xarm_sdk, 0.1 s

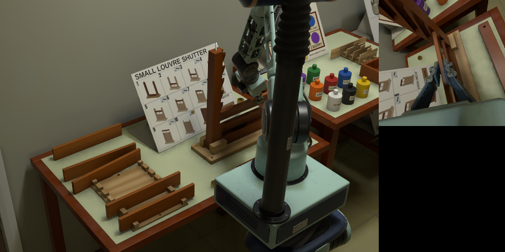R 490 -361 166, 30 -54 -79, -94 -1 -35, 10. Base. Camera -735 880 1169, 67 -51 -55, -60 -80 1
arm.set_servo_cartesian([490.5, -360.9, 166.3, -156.2, -30.6, -102.3])
arm.set_gripper_position(63)
base.move(0.0, 0.0, 0.0)

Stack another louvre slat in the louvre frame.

arm.set_servo_cartesian([494.0, -360.4, 155.9, -156.2, -30.6, -102.4])
arm.set_gripper_position(3)
